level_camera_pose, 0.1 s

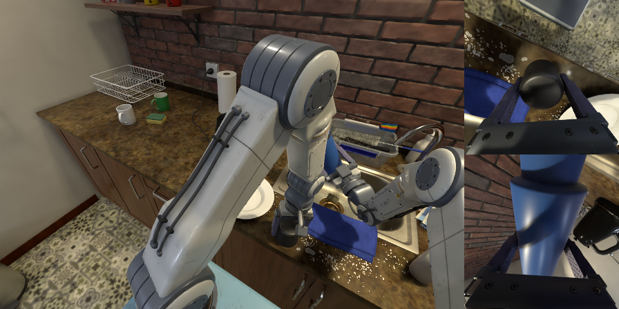R 321 451 555, -30 -13 95, -83 52 -19, 73. L 173 595 325, 0 100 0, -100 0 4, 73. Camera 621, 0 65 76, 100 0 0
R580613389470487595417552481073 L543649331500600500400500504073

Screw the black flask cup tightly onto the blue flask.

R580613389470487595417552481063 L543649331500600500400500504063
